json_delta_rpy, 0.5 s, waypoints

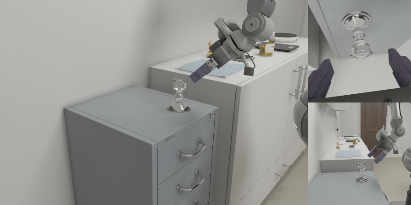R 456 -52 77, 72 -9 -69, 12 99 0, 94. Camera 248 891 341, 34 -87 -36, -93 -36 -1

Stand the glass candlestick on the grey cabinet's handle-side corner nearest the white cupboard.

{"done": true}
